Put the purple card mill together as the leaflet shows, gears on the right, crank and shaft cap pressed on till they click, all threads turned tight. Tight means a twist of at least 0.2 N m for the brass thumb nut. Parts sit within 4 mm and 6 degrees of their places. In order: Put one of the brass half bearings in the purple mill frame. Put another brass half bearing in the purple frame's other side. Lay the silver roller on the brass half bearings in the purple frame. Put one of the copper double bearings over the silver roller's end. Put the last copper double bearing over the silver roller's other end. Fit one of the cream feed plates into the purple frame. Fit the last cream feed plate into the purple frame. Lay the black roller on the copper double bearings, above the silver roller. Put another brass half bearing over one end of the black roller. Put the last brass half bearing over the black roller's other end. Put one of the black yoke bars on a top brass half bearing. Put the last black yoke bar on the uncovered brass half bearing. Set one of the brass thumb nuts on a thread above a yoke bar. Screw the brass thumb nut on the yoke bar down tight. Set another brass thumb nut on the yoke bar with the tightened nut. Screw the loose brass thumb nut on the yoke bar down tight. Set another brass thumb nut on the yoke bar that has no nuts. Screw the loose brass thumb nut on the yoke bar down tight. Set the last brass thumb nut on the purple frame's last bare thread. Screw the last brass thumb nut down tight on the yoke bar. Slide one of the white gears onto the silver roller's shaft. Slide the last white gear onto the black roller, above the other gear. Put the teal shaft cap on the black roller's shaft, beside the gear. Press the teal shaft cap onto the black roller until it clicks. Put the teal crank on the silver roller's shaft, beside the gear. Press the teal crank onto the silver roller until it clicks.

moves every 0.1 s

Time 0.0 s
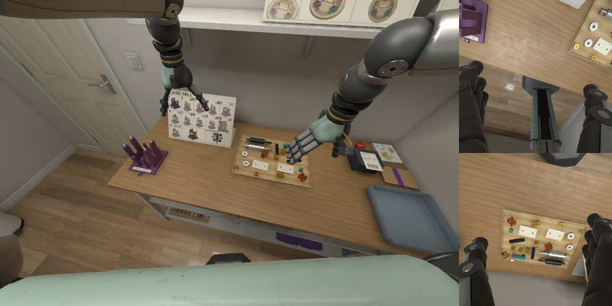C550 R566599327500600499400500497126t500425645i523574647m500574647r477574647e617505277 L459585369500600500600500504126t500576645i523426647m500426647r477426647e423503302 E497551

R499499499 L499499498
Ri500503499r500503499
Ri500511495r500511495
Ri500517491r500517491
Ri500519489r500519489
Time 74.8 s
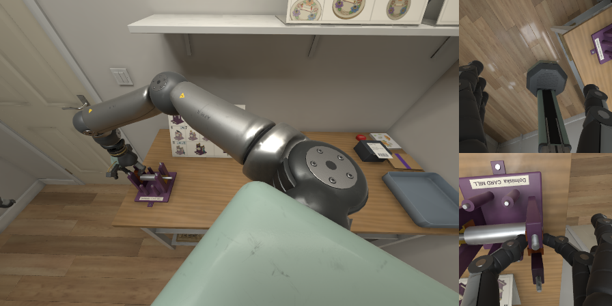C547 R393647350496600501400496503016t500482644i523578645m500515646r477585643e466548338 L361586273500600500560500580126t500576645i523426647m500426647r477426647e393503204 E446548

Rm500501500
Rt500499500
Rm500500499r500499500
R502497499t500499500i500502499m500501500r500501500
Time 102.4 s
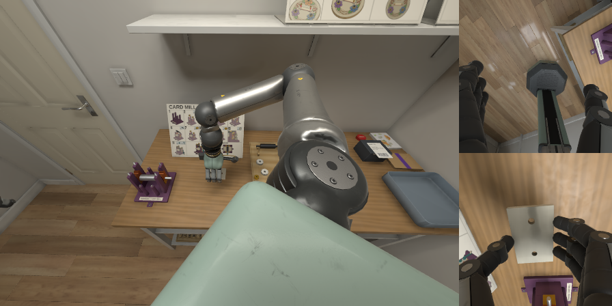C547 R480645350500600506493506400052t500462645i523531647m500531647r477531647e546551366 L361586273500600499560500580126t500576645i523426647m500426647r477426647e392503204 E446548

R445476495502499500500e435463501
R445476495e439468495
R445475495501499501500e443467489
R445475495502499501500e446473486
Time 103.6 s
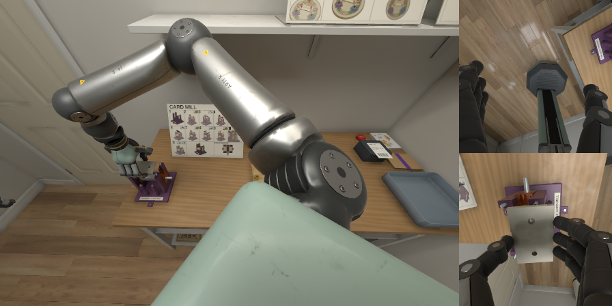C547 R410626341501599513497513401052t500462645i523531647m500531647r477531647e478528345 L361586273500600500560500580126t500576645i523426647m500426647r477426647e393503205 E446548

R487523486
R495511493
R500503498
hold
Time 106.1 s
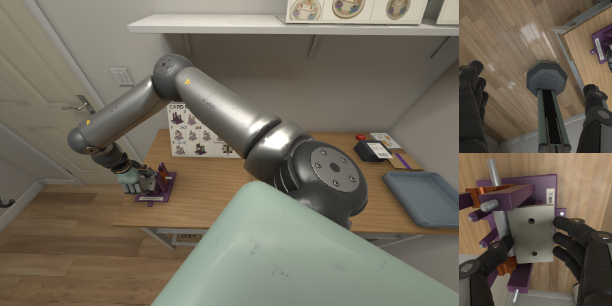C547 R407647337502599514498514401052t500462645i523531647m500531647r477531647e469541341 L361586273500600500560500580126t500576645i523426647m500426647r477426647e393503204 E446548

R501503499
R501503499
R501504499
R502504500
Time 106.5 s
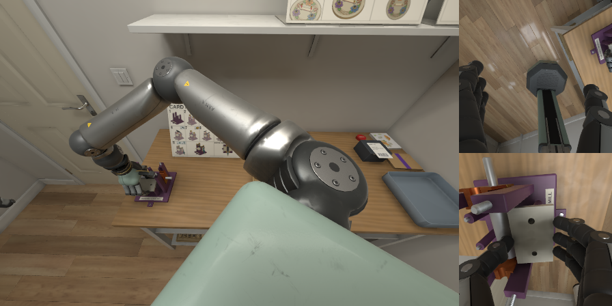C547 R407649337502599514498514401052t500462645i523531647m500531647r477531647e469542341 L361586273500600500560500580126t500576645i523426647m500426647r477426647e393503204 E446548

R502502500
hold
hold
Rt500505500i500497499m500497499r500497499
Rt500502500i500499500m500499500r500499500
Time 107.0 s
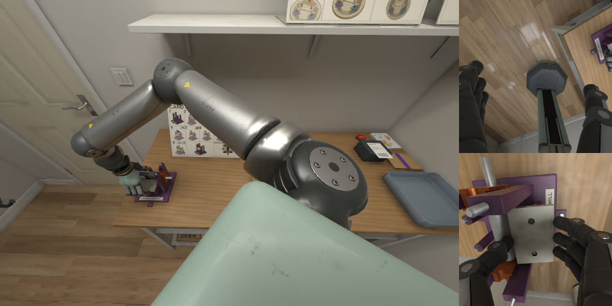C547 R407650337502599514498514401052t500462645i523531647m500531647r477531647e469542341 L361586273500600500560500580126t500576645i523426647m500426647r477426647e393503204 E446548

Rt500499500i500501500m500501500r500501500
hold
Rt500499500i500501500m500501500r500501500
R501497500t500499500i500502500m500502500r500502500
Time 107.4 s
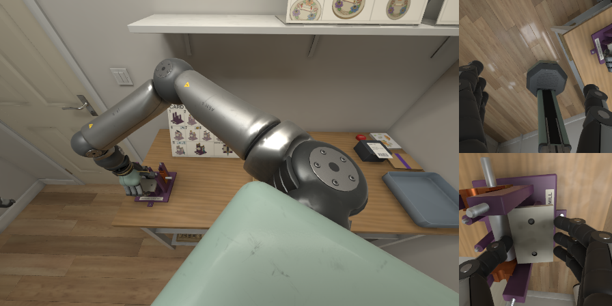C547 R407650337502599514498514401054t500460645i523532647m500532647r477532647e469542341 L361586273500600500560500580126t500576645i523426647m500426647r477426647e393503204 E446548

R501486500t500497500i500503500m500503500r500503500
R502472500t500494500i500509500m500509500r500509500
R508462500i500509500m500509500r500509500
R517461502t500497500
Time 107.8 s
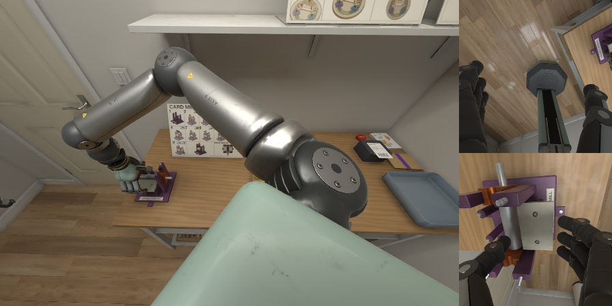C547 R408640337501599514498514401065t500456645i523539647m500539647r477539647e472536343 L361586273500600500560500580126t500576645i523426647m500426647r477426647e393503204 E446548

R536475509499501499500t500499500
R553494515t500501500e541490528
R556513521498500500500e542502529
R552526523e540512527
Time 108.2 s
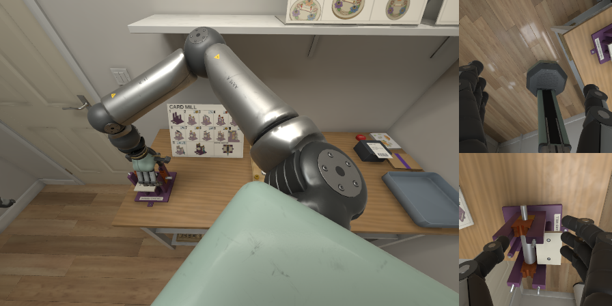C547 R427636343502599512497512401068t500456645i523542647m500542647r477542647e489531354 L361586273500600500560500580126t500576645i523426647m500426647r477426647e393503205 E446548

R550533524498501500500e539517524
R549533524e541525523
R550530523499500500500e545530521
R553526521499500500500e552531518
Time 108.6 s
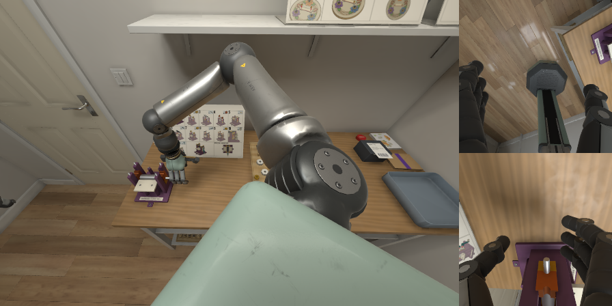C547 R449651354502599510497510401068t500456645i523542647m500542647r477542647e509541364 L361586273500600500560500580126t500576645i523426647m500426647r477426647e393503204 E446548

R558521519499501500500e556525513
R560516515499501500500e561520508
R561509511e565518502
R563504510499500500500
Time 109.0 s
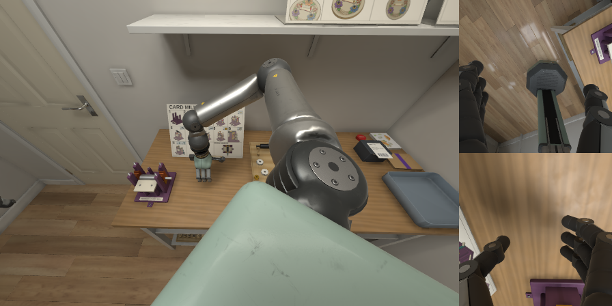C547 R474658361501600508496508400068t500456645i523542647m500542647r477542647e536551367 L361586273500600499560500580126t500576645i523426647m500426647r477426647e392503204 E446548

R564501508499501500500
R564499506499501500500
R563499505
R563499506499500499500
